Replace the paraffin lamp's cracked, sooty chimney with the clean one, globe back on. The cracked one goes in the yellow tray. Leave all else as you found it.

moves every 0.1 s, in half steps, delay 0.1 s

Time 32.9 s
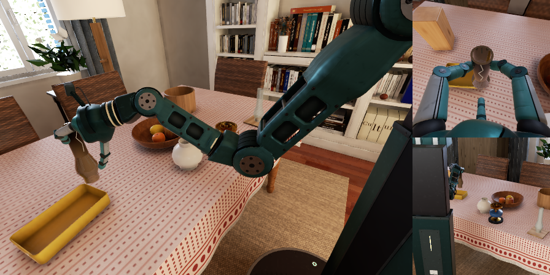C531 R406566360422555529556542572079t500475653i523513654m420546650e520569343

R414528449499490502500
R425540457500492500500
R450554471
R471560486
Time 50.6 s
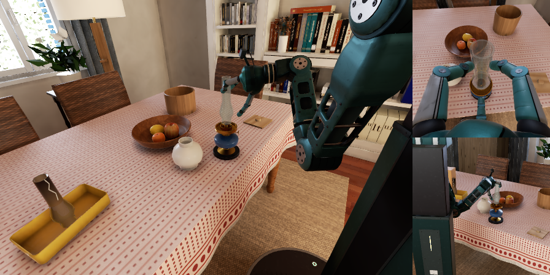C531 R519562431438553558579542545079t500475653i524514654m420546650e568582354

R500520500
R500520500
R500520500
R500518500
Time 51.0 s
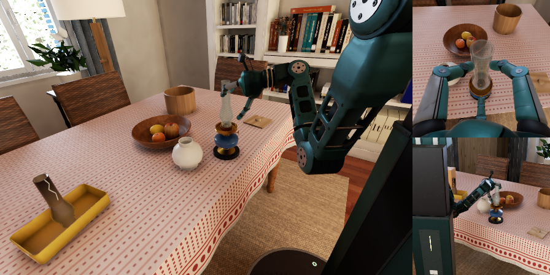C531 R518566431439553559579541546079t500475653i524514654m420546650e568583351

R499516502
R499510502
R500508500
R500504500
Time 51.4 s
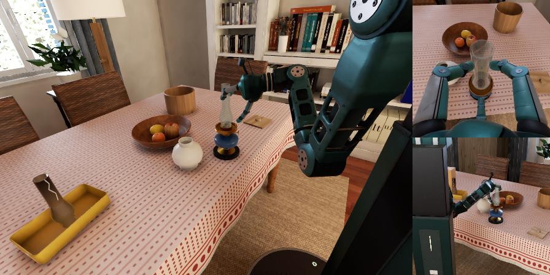C531 R518568431439553559579541546079t500475653i524514654m420546650e568583350

hold
hold
Rt500483501i512507501
Rt500481502i514508502
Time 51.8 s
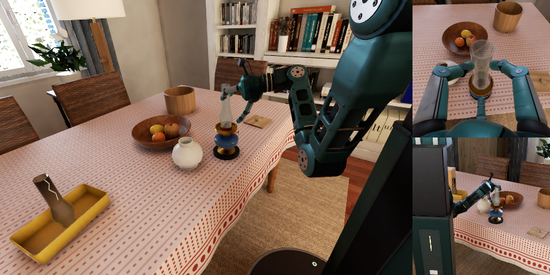C531 R518568431439553559579541546081t500474653i524514654m420546650e568583350

Rt500480502i516509503
Rt500480499i513508500
Rt500484498i510506498
Rt500490498i508505497
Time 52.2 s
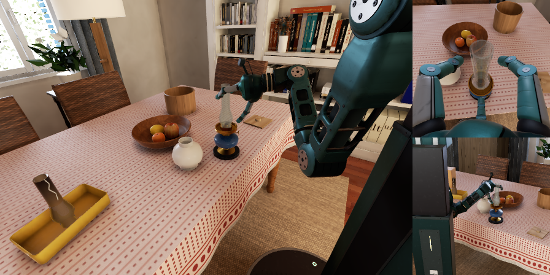C531 R518568431439553559579541546112t500447653i541524655m420546650e568583350

R499504502t500497499i507504497
Ri505503499
hold
hold
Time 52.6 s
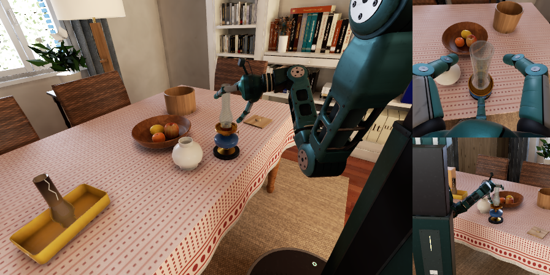C531 R518568431439553559579541546119t500444652i549528653m420546650e568583350

hold
Rt500501500
R503502499
R511500492
R520500481
R537496465
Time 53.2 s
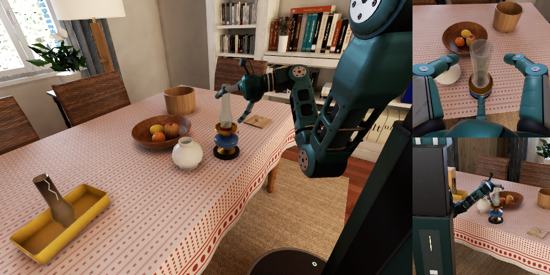C531 R521568429439553559579541546119t500445652i549528653m420546650e569583349

R551494449
R546500442498500499500
R525512443
R488532452496502498500
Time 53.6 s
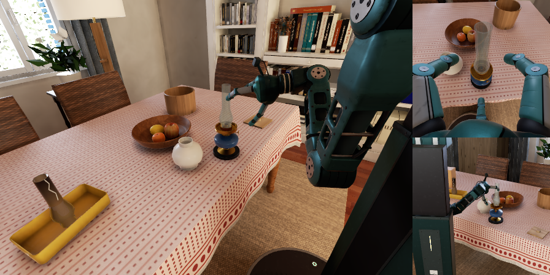C531 R529567417439553558579541545119t500445652i549528653m420546650e570584339

R455548460
R434558466497500496500
R426562469497500496500
R423564471496502498500
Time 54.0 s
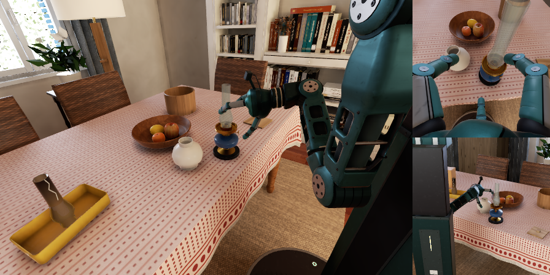C531 R517578410441556558580540544119t500445652i549528653m420546650e569584325

R421564470496502498500
R423564471496500498500
R424562469496500498500
R431556473
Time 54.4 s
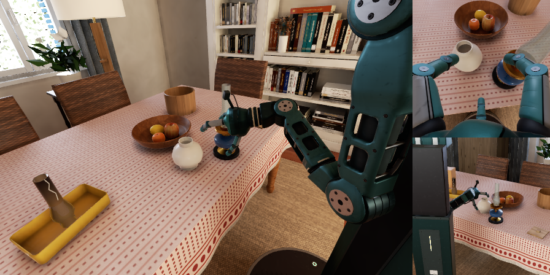C531 R501591403442558557582540542119t500445652i549528653m420546650e574584320

R442548478498500499500
R460534487
R474522494
R486514497
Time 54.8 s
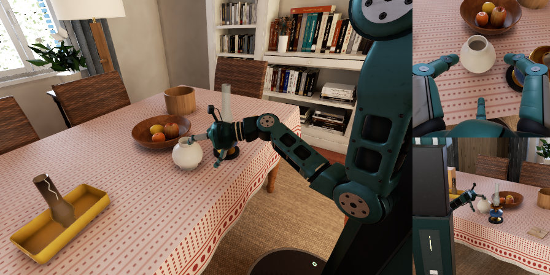C531 R492598400443559557582540541119t500445652i549528653m420546650e576584321

R492508498
hold
hold
hold
R492512507
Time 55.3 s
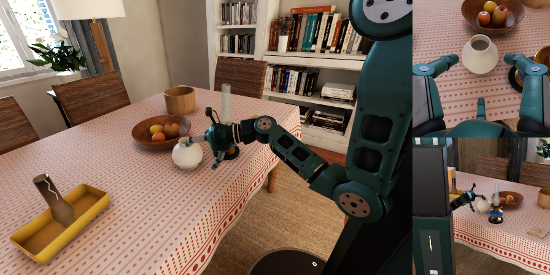C531 R491599400443559557582540541119t500445652i549528653m420546650e576584321

R483524516
R469536527498500499500
R460544536
R457538542
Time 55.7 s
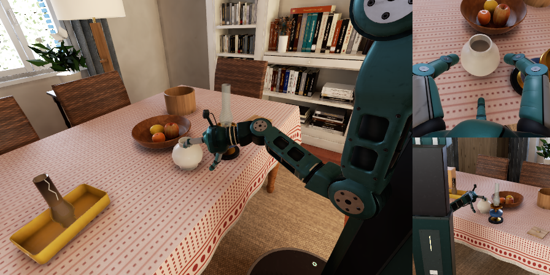C531 R487604403443559557582540541119t500445652i549528653m420546650e573584327

R460526541
R466516533499500502500
R478510523
R488504512
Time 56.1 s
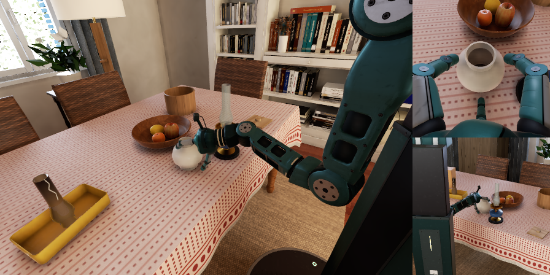C531 R479608411443559556582540541119t500445652i549528653m420546650e567585334

R495502506
hold
R499504502
hold
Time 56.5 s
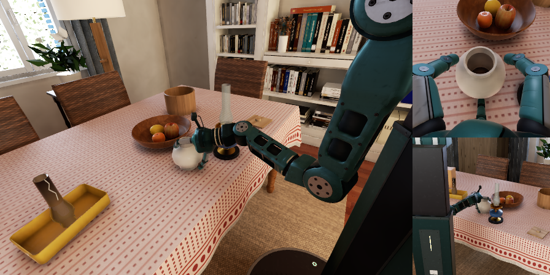C531 R478608412442559556582541541119t500445652i549528653m420546650e566585335

hold
Rt500506500i492495500
Rt500517500i485491500
Ri485491500
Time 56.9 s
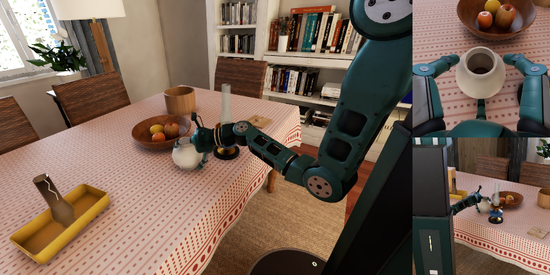C531 R478608412442559556582541541110t500451652i542524653m420546650e566585335

Rt500511500
Rt500508499
Rt500513497i494497499
Rt500515496i492495498
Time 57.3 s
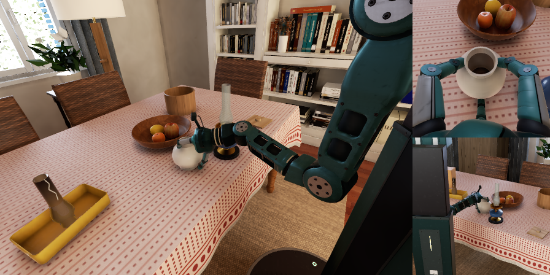C531 R478608412442559556582541541098t500460653i535520653m420546650e566585335

Rt500517494i489494496
Rt500517494i487492496
Ri484491496
Rt500514496
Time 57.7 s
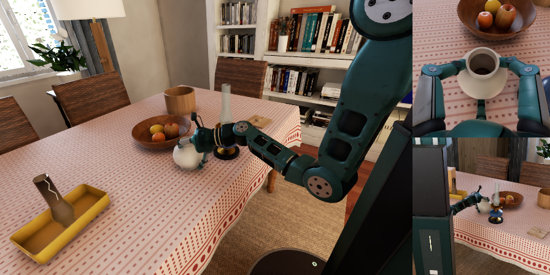C531 R478608412442559556582541541097t500463651i536521653m420546650e566585335

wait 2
R501498503
R501490503
R499472502
R499456502
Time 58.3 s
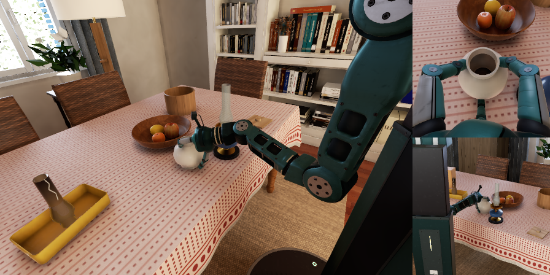C531 R478606412443560556582541541097t500464651i537521653m420546650e566585335

R504440502
R507428504
R511416505
R514410509
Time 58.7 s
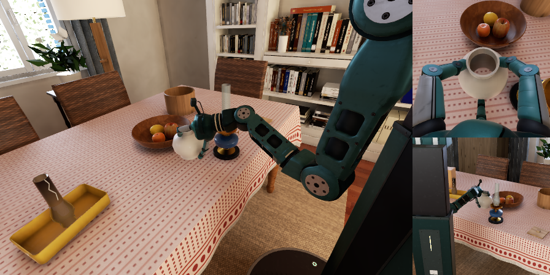C531 R479591413442559556582541541097t500464651i537521653m420546650e565584337

R520404510
R523398511
R523396511
R523396511
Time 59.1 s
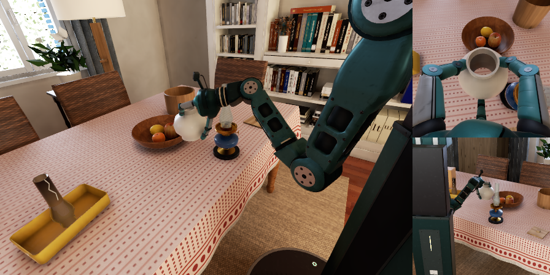C531 R484569415442559556582541541097t500464651i537521653m420546650e560583345

R523396511500498500500
R522396513
R522398513
R523398511
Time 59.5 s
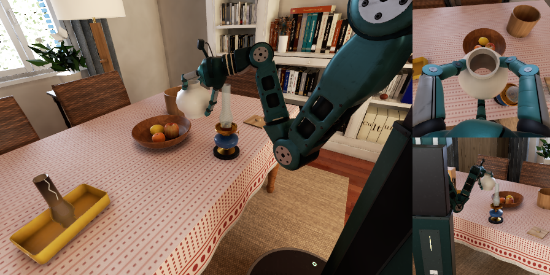C531 R489547417442559556581541542097t500464651i537521653m420546650e553578362

R529400514
R536408518
R549424522
R560442527500498500500
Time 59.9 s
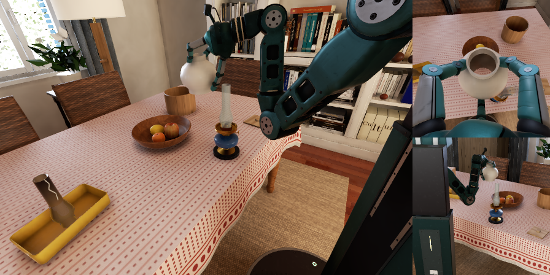C531 R497528420442559556581541542097t500464651i537521653m420546650e550566382

R571462532
R576480535
R573498533
R564508529
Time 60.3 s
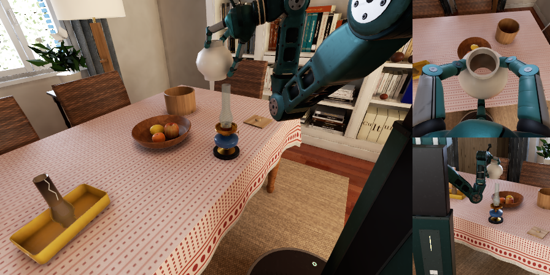C531 R512522427441559555581541542097t500464651i537521653m420546650e561562390

R546516520
R529520514
R514520507
R505516503
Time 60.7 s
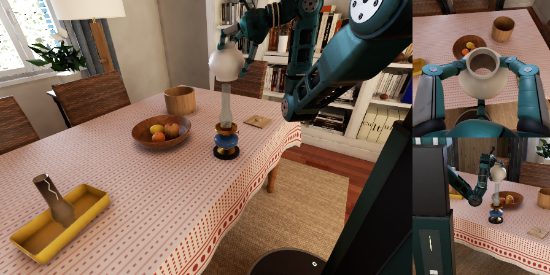C531 R519526430441559555581541542097t500464651i537521653m420546650e568564388

R502510501
R499506502
R500504500
R500502500
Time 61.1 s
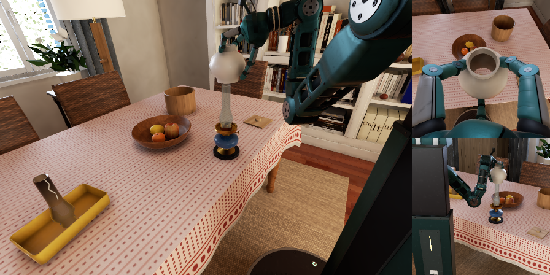C531 R519527430441560555581541542097t500464651i537521654m420546650e568565387

hold
hold
R498514499
R498530499
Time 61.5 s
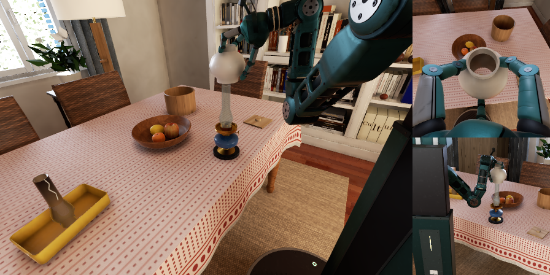C531 R519528430442560555581541542097t500464651i537521653m420546650e568565386

R496546498499498502500
R497556496
R499568497497500501500
R498578499
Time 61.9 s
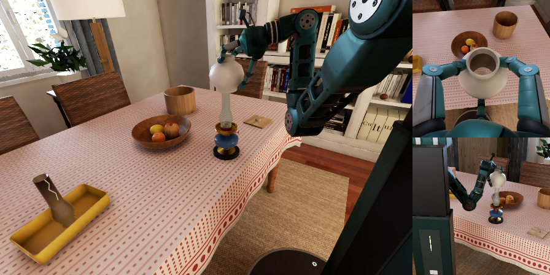C531 R519539430441560554581542542097t500464651i537521654m420546650e568573376

R498580499
R500580500
R502580501
R500580500
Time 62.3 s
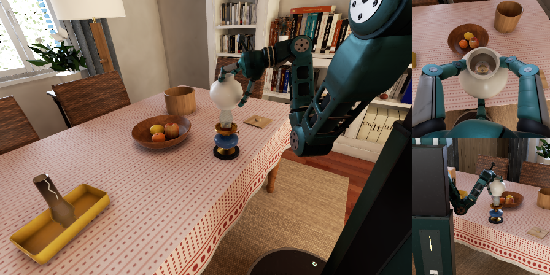C531 R519556430441560554580542542097t500464651i537521654m420546650e568579362

R500572500
R500562500
R500546500
R500532500
